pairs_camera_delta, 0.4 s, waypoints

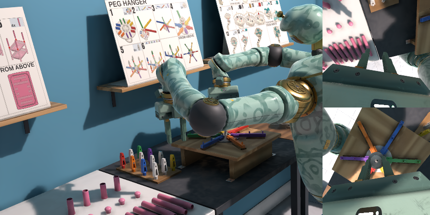R 241 43 1563, 8 99 -13, -100 9 1, 30. L 48 97 1318, 9 97 25, 96 -15 25, 36. Base. Camera 610, -9 -97 -24

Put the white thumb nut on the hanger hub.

R: position x=-1 y=+8 z=+2 rotation rx=-0.1 ry=+0.1 rz=+0.0 grip=-30 | L: position x=-1 y=+0 z=+1 rotation rx=+0.0 ry=-0.7 rz=+0.2 | base forward=+0 left=+0 turn_left=+0.0
